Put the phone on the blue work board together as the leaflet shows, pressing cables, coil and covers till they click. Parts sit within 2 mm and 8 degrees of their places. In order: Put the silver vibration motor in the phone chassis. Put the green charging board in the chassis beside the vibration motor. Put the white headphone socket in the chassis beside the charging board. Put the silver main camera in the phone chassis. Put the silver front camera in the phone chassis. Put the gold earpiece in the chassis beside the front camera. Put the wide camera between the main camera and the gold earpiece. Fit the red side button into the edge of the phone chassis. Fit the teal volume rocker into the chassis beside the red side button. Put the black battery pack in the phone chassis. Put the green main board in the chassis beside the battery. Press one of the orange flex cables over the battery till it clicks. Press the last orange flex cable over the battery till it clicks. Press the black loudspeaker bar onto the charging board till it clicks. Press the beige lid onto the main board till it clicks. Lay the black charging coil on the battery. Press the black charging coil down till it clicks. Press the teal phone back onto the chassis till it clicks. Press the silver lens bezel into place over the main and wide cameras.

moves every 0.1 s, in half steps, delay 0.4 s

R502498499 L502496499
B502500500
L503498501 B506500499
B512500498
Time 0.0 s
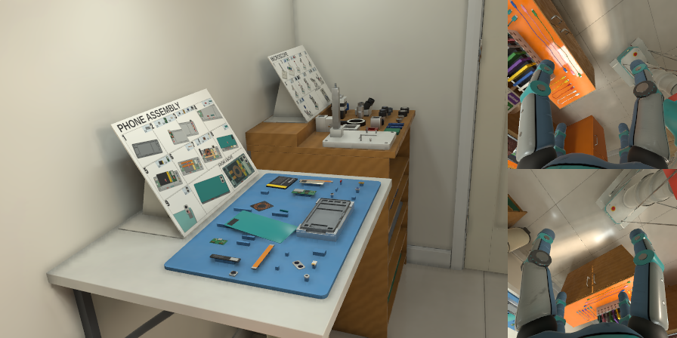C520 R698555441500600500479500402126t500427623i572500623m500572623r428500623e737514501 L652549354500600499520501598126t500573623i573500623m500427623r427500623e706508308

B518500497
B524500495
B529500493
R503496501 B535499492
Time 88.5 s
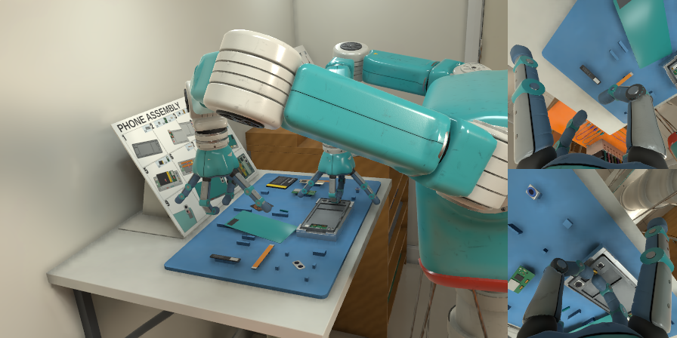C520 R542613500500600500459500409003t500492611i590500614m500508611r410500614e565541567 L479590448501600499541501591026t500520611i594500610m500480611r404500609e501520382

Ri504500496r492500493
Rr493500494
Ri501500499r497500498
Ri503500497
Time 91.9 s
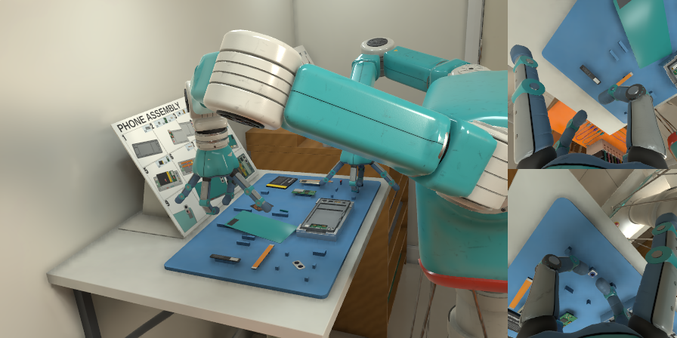C520 R558617524500600500458500409019t500484611i596500609m500516611r406500611e588542586 L479590448501600499541501591026t500520611i594500610m500480611r404500609e501521382

Rt500505500
Rt500505500m500495500
Rt500505500m500495500
Rt500505500m500495500
Rt500503500m500497500
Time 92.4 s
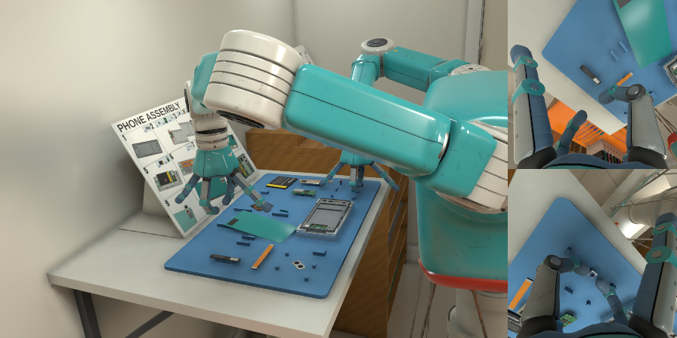C520 R558617524500600500458500409014t500486611i596500609m500514611r406500611e588542586 L479590448501600499541501591026t500520611i594500610m500480611r404500609e501521382

Rt500501499i499500501m500497498r499500499
Rt500501498i497500503
Ri496500504r501500500
Rm500498498
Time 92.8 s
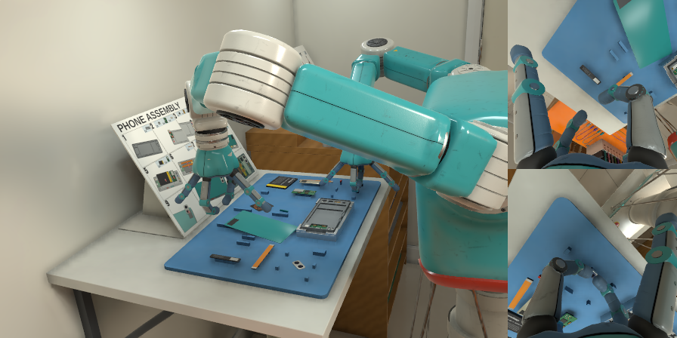C520 R558617524499600500458500409005t500491612i596500609m500510612r406500611e588542587 L479590448501600499541501591026t500520611i594500610m500480611r404500609e501521382

Ri499500501
hold
hold
R502490499
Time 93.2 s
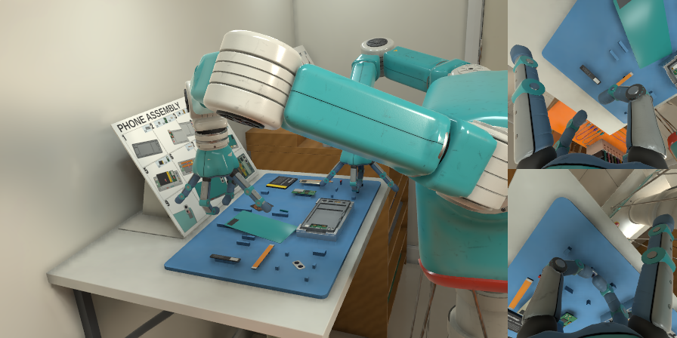C520 R558617524499600500458500409005t500491611i593500611m500509611r408500612e588542587 L479591448501600499541501591026t500520611i594500610m500480611r404500609e501521382

R502480499
R499468498
R496462493
R478466474
R457474454e443482461
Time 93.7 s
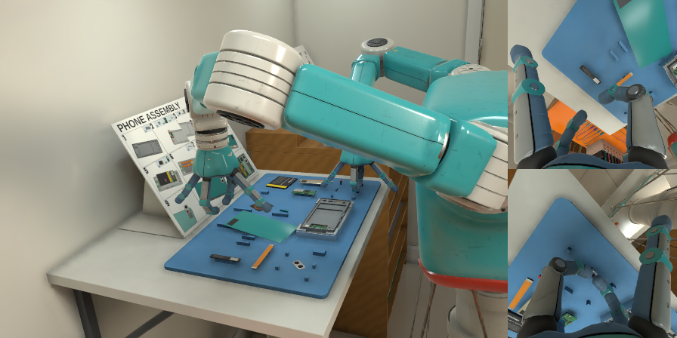C520 R558617524500600500458500409005t500491611i593500612m500510611r411500614e588542586 L479591448501600499541501591026t500520611i594500610m500480611r404500609e501521382

R441484436
R434492429
R439500433
R450506447
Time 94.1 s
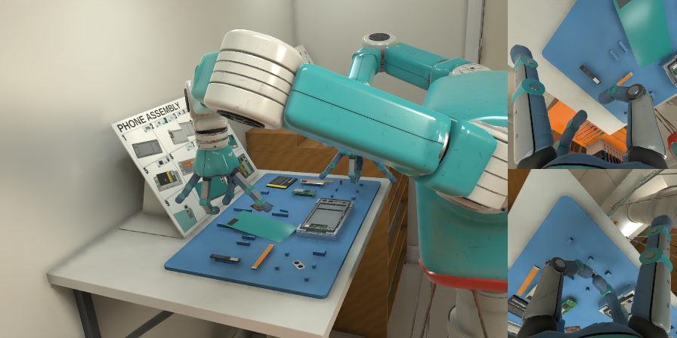C520 R556610521499600500458500409005t500491611i593500611m500510611r411500614e587538585 L479590448501600499541501591026t500520611i594500610m500480611r404500609e501521382

R468510463
R483514478
R493512490
R499508498
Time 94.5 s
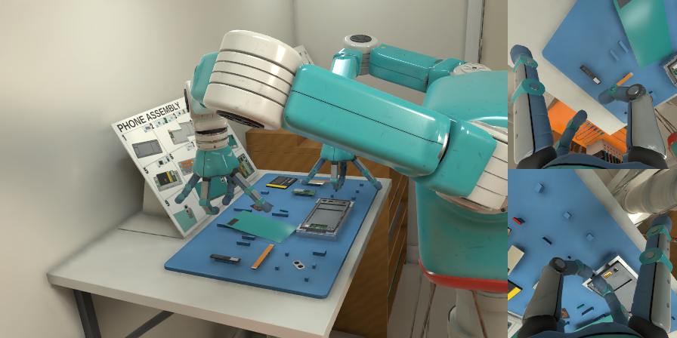C520 R543609507500600500458500409005t500491611i593500611m500510611r411500614e571538572 L479591448501600499541501591026t500520611i594500610m500480611r404500609e501521382

R500506500
hold
R502500499
hold
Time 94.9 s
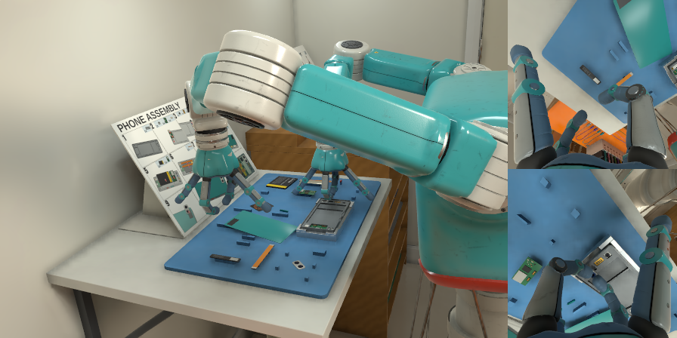C520 R538612502500600500458500409005t500491611i593500611m500510611r411500614e565541567 L479590448501600499541501591026t500520611i594500610m500480611r404500609e501521382

hold
hold
R502498499500498500500
R502500499
R502502499
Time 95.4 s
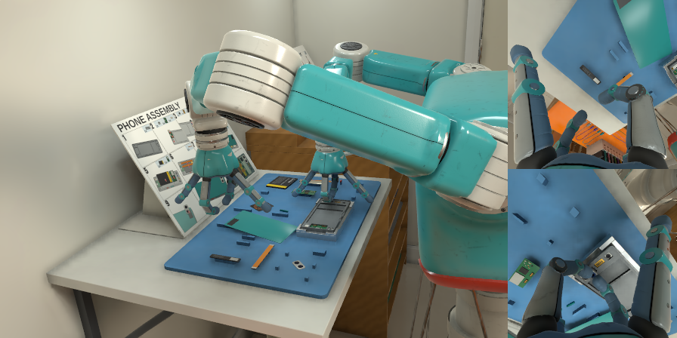C520 R538613502499600500458500409005t500491611i593500611m500510611r411500614e565541567 L479590448501600499541501591026t500520611i594500610m500480611r404500609e501521382

hold
hold
R503498501
hold
hold
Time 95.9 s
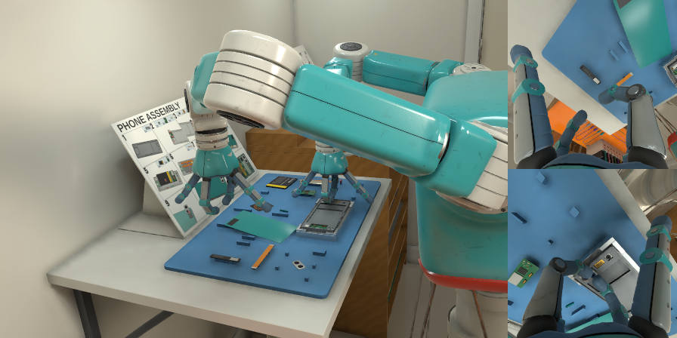C520 R538613502500600500459500409005t500491611i593500611m500510611r411500614e565542567 L479590448501600499541501591026t500520611i594500610m500480611r404500609e501521382

Rr497500498
Rt500501500m500499500r499500499
Rt500499500m500501500r499500500
Rt500497500m500502500
Rt500496500m500504500
Rt500490500i501500499m500510500r497500498
Ri502500498r495500496
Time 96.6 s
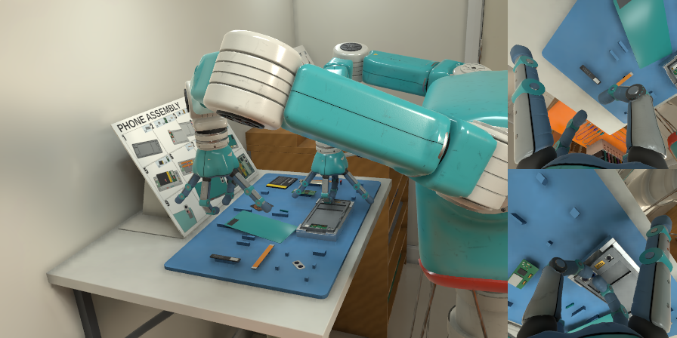C520 R538614502500600500459500409005t500491611i593500611m500510611r411500614e565542567 L479590448501600499541501591026t500520611i594500610m500480611r404500609e501521382

Ri503500498r495500496
Rm500503500r496500496
Ri503500497r497500497
hold
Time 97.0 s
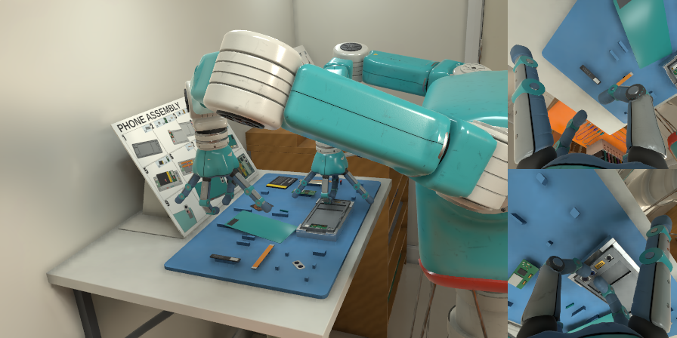C520 R538614502500600500459500409013t500487611i593500611m500513611r410500614e565542567 L479590448501600499541501591026t500520611i594500610m500480611r404500609e501521382

hold
R501486502500498500500t500505500i501500499m500495500
R503476505500494500500
R507476514500482500500t500505500m500495500
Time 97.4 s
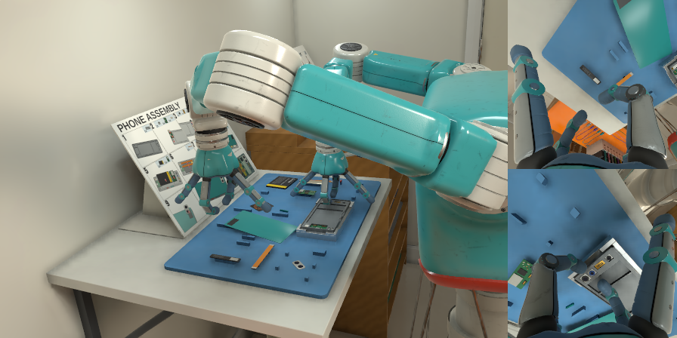C520 R538614502500600500459500409026t500480611i595500609m500520611r405500610e565542567 L479590448501600499541501591026t500520611i594500610m500480611r404500609e501521382

R510482527502466499500t500502499m500497498
R516486542502450499500t500506496i497500503m500490494r503500503e532488529
R520488552502438499500t500501499i500500501m500497498r500500501
R521490553502434499500t500504497i496500503m500493496r503500503
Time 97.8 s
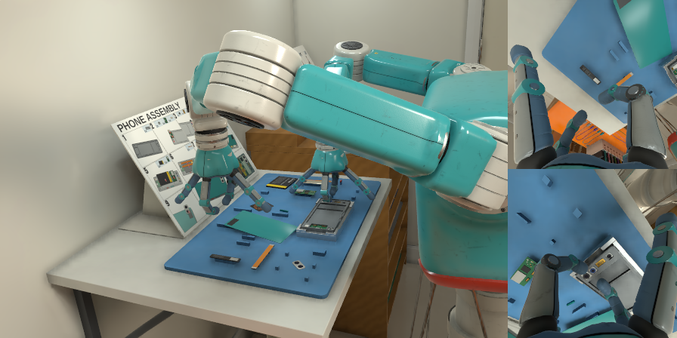C520 R538611503500600500462500407018t500484611i596500608m500516611r404500609e566540568 L479590448501600499541501591026t500520611i594500610m500480611r404500609e501521382

R520494556502432499500t500498502i501500499m500504503r499500499
R520496556502432499500t500498502i502500498
R520498556502432499500i502500498m500505504
R520498556501432497500i503500497r497500498
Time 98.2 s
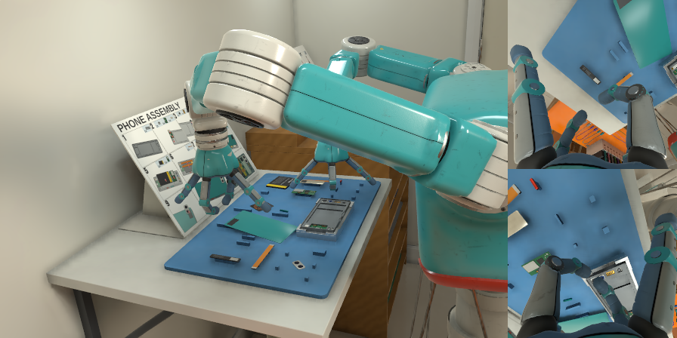C520 R541608511500600501494501400008t500488609i595500609m500510608r405500610e572539574 L479590448501600499541501591026t500520611i594500610m500480611r404500609e501520382

R522500555501432497500i503500497
R521502553501432497500i502500498r498500498e552496528
R519506550501436497500
R516508542502448499500
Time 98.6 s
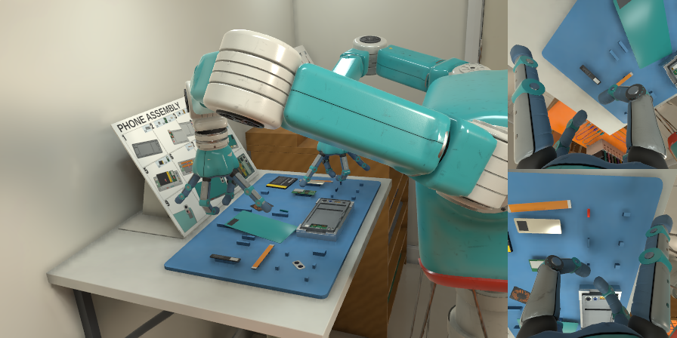C520 R545608525501600503549502413013t500486611i593500611m500513611r406500610e585540584 L479591448501600499541501591026t500520611i594500610m500480611r404500609e501520382

R512510533502460499500i504500496
R508514519502476499500
R504516507500490500500
R503514501500496500500
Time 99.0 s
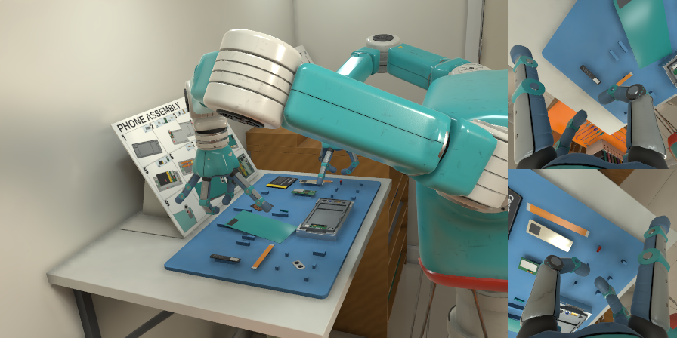C520 R549609535501600503581501441014t500486611i592500612m500514611r404500608e593540588 L479590448501600499541501591026t500520611i594500610m500480611r404500609e501520382

R501510502
R500504500
R502500499
R502500499
